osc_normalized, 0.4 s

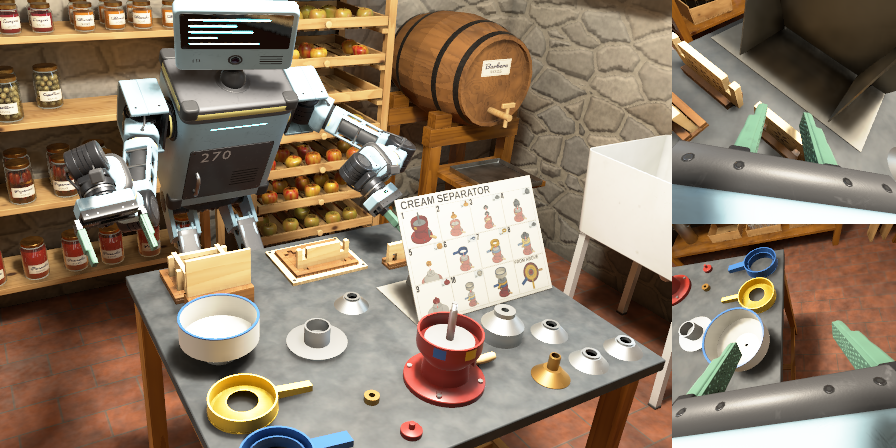R 705 -453 250, 75 12 -65, 15 -99 0, 110. L 604 307 106, 71 39 -59, 49 -87 1, 40. Base. Camera 1888 -671 892, -77 45 -44, 49 87 5

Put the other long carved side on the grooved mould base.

[0.000, 0.000, 0.000, 0.000, 0.000, 0.000, -1.00, 0.013, 0.177, -0.003, -0.021, 0.011, 0.456, 0.27, 0.000, 0.000, 0.000]
